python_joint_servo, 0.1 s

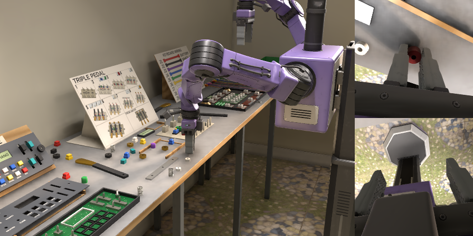R joints 141 44 86 110 87 134 -158, 334 -131 386, 0 0 -100, 0 -100 0, 94. L joints 120 43 42 118 -62 -68 -84, 430 186 17, 0 0 -100, 24 -97 0, 20. Torso joints 689. Base. Camera -162 1546 597, 41 -86 -30, -90 -43 0
right.servo_j([2.462, 0.763, 1.505, 1.920, 1.515, 2.342, -2.757])
right.gripper.move(0.094)
left.servo_j([2.101, 0.744, 0.739, 2.060, -1.082, -1.186, -1.469])
left.gripper.move(0.020)
torso.move(0.689)
base.move(0.000, 0.000, 0.000)

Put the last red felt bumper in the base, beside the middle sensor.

left.servo_j([2.114, 0.749, 0.744, 2.065, -1.067, -1.200, -1.469])
left.gripper.move(0.016)
